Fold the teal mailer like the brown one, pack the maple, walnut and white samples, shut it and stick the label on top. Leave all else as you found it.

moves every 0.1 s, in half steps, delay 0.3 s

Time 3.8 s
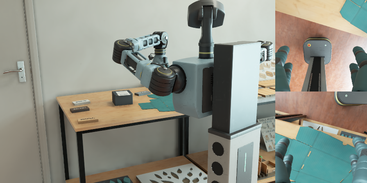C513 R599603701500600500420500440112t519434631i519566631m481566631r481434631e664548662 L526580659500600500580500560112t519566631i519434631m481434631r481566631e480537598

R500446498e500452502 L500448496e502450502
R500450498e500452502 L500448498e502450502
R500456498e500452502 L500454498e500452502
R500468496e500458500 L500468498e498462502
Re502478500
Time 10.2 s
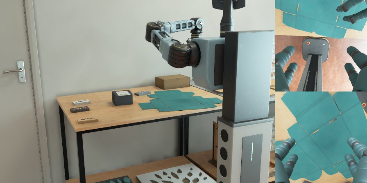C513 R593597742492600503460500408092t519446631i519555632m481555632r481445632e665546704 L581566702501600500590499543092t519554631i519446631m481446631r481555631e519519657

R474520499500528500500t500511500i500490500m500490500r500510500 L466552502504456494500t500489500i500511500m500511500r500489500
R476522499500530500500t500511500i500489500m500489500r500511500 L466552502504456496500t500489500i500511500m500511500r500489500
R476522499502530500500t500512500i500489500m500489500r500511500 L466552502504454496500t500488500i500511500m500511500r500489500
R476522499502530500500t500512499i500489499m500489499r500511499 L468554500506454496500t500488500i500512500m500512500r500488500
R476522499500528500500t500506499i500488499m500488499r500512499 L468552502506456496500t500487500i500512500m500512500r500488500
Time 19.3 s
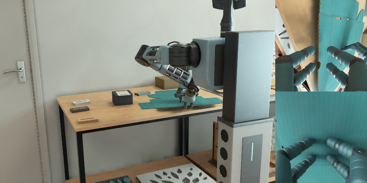C513 R572633743500600506402501482023t518478629i519518629m481518630r481482630e634562699 L564626693487568572488427567020t519518631i519482631m481482631r481518631e506549656

L496518504
L491534512
L488532531
L487514549
L481484551498502500500
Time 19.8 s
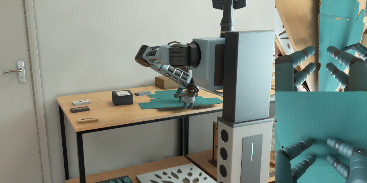C513 R572633743500600506402501482023t518478629i519518629m481518630r481482630e634562699 L563629694487568572488427567020t519518631i519482631m481482631r481518631e506550655

L474458543498504500500e477452489
L460442538506504502500
L450440541516502503500
L443450553520500503500e475454481
L442464565520500503500i500504499m500504499e502432498
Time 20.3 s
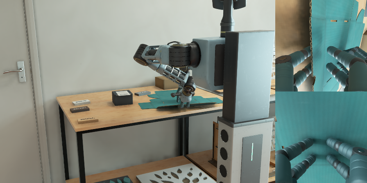C513 R572633743500600506402501482023t518478629i519518629m481518630r481482630e634562699 L560626702488568572488427567021t519518631i519481631m481481632r481518631e504548655

L450482573506500502500i500505499e518436507
Rt500501501i500501501 L464496576494500500500i500506499m500506498e512462505
L476510571482500497500i500506499m500506498e502494500
L483516559480500497500i500506499m500506498e502506502
L490516540486500497500
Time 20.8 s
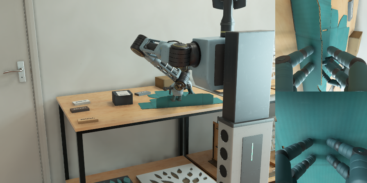C513 R572633743500600506402501482023t518478629i519518629m481518630r481482630e634562699 L549618714487561578490421561023t519518631i519479632m481479632r481518631e501536652

L497508518490500497500i500506499m500500501
L503496486482500497500m500498501e487496489
L506486460468500494500i500503499m500497501e483480483
L509492446448500491500e489470485
L509504444434500491500t500494500i500505500m500504500r500495500e500468494
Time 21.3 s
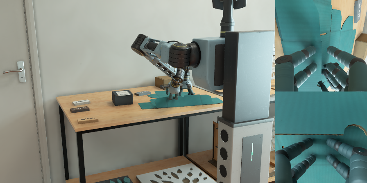C513 R572633743500600506402501482023t518478629i519518629m481518630r481482630e634562699 L547620722488570570489429569018t519518631i519484631m481484630r481518631e502535653

L513518447437500489500i500498501e510478503
L513524451446500489500t500494500r500495500e508492504
L510518466466500492500t500494500m500505500r500494500
L505510486t500494500r500495500
Lt500494499m500505500r500494499
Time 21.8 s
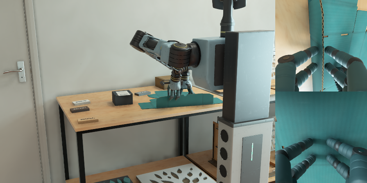C513 R572633743500600506402501482023t518478629i519518629m481518630r481482630e634562699 L548621711493592540485460590010t519513632i519487631m481486631r481514631e500530650

R500522498 Lt500495499m500505500r500494500
R500500498t500496502i500506502m500506501r500494501 Lt500496498i500505498m500505498r500495498
R502476496502498502500t500487502i500516503m500516502r500484502 L500502498t500488494i500518492m500518491r500484491
R509472482502478502500t500480501i500523502m500522501r500478501 L509500484500496500500t500481489i500529484m500529481r500474482
R516476465502452500500i500519500m500518500r500482500 L522500467500492500500t500480487i500528483m500533477r500472480
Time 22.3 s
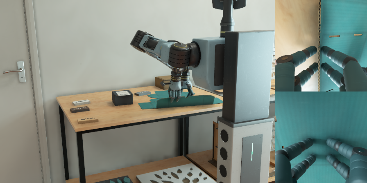C513 R572633743500600506402501482023t518478629i519518629m481518630r481482630e634562699 L549622708495595529484470594005t519506631i519485631m481490632r481507631e501530651

R527488445500424498500i500512500m500511500r500489500 L535498448500488500500t500481488i500526484m500532478r500473481
R531496436498406498500e556494511 L543498440500486500500
R531500436496392496500 L541500442500486500500t500482489
R529500439496386496500i500501500 L535500450498488500500
R523502453496386494500 L522500465498492500500
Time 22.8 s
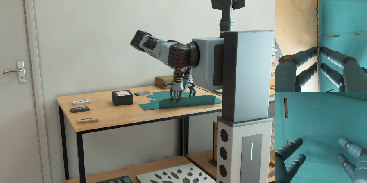C513 R574629737498600506412501453065t518459631i519541631m481540631r481460631e643561702 L553623702494595529480470593000t519503629i519490629m481491630r481504629e501529651

R518500467496390494500 L511500481t500486492i500521489m500525485r500479487
R513500477496396494500 L504498492t500495498i500507497m500509496r500492496
R509500480496404496500 L502488494t500501500i500499500m500499500r500501500
R507500482496416496500e500492502 L503462484t500503500i500497500m500497500r500503500
R507502486498432496500e498492502 L495436480502502500500t500505500i500496500m500495500r500505500
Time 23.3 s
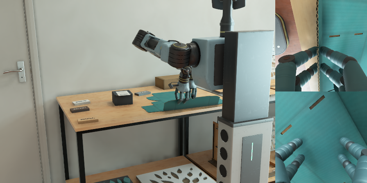C513 R579630726498600503474502403067t518458631i519542631m481541631r481459631e652560703 L558622694492596528473471592000t519503629i519490629m481491630r481504629e504529653

R505514490498456498500e494500500 L458432504506514498500t500512501i500490501m500491500r500511501
R502528494 L416444540512530497500i500490501m500493500
R500538496 L384470570520552493500i500495501m500497500
R498538498 L373492587528568491500i500501501e407540401
R500530498 L383512600535580490500t500501500r500502500e422570416
